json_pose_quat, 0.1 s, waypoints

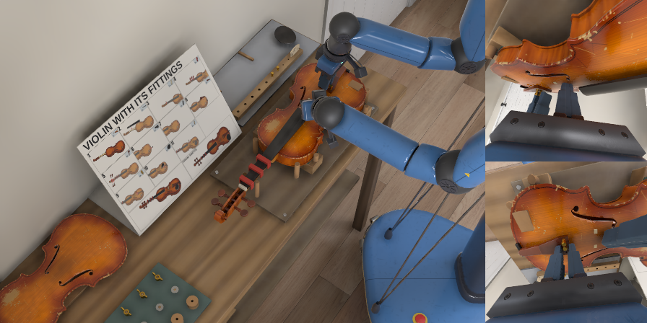R 417 -266 965, 12 -8 -99, 59 81 0, 13. L 455 -193 956, 11 -71 -70, 99 15 0, 0. Base. Camera 614 979 2378, 2 -57 -82, -100 0 -2
{"right": {"position": [0.417, -0.266, 0.965], "rotation": [0.068, 0.309, 0.948, -0.021], "gripper": 0.013}, "left": {"position": [0.455, -0.193, 0.956], "rotation": [0.297, 0.601, 0.698, -0.253], "gripper": 0.000}, "base": [0.000, 0.000, 0.000]}

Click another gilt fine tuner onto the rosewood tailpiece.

{"right": {"position": [0.427, -0.276, 0.975], "rotation": [0.067, 0.313, 0.947, -0.020], "gripper": 0.018}, "left": {"position": [0.454, -0.193, 0.946], "rotation": [0.291, 0.603, 0.699, -0.249]}, "base": [0.000, 0.000, -0.001]}
